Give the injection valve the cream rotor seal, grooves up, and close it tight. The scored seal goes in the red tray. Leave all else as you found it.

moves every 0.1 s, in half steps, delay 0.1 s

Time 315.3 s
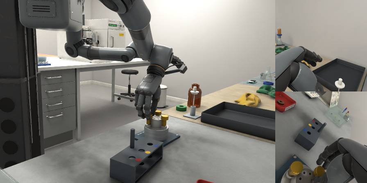C512 R514563442500600501446501416026t516526624i525568625m506569625r487540567e490473397 L542532532546563438411533468096t517513622i529394623m506393625r482393621e414515583

Rt500503500i500498500m500497500
Rt500505500i500495500m500495500
R500500500500502500500m500495500
R500500500500504500500t501500500i500495500m500495500
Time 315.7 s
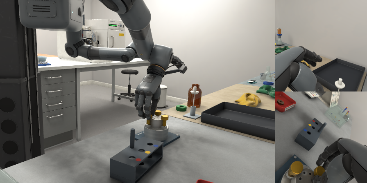C512 R514563443500600501446501416021t516528624i525565625m506565625r487540567e490473397 L542532532546563438411533468096t517513622i529394623m506393625r482393621e414515583

R500500500500506500500t502515496i500494498m500493497r500500499
R500500500500520500500t505535485i499484494m500484492r500500497
R500500500500538500500t507549471i498477489m500477486
R499500498500568500500t507545474m500478488r500500497
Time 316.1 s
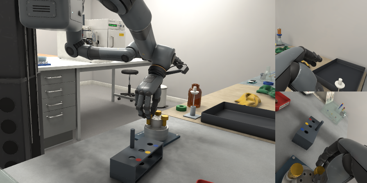C512 R514563443500600501436501423015t517531623i525562624m506563624r487540565e490473397 L542532532546563438411533468096t517513622i529394623m506393625r482393621e414515583

R497498497500596500500t507544475i498478490m500477488r500500497e486506483
R496498498500608500500t507541478i498479492m500478489r500500497
R496498498500610500500t506538481i499482493m500480491r500500497
R496498498502610499500t505532486i499485495m500483493r500500497e462498453
